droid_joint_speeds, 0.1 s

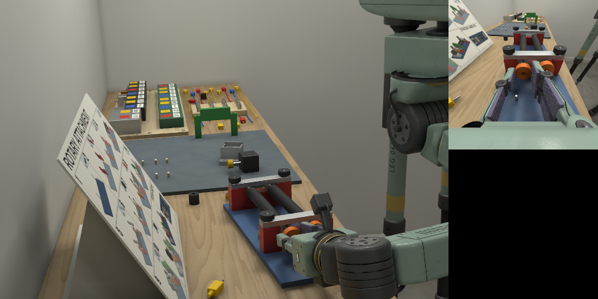R joints -67 83 87 83 22 100 91, 649 39 52, -42 -87 -26, -90 44 0, 30. Torso joints 592. Base. Camera 1323 672 483, -62 -73 -29, -76 65 -5

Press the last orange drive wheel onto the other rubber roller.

[0.00, -0.01, 0.00, 0.07, 0.01, -0.06, -0.03, 0.83, 0.000, 0.000, 0.000, 0.00]
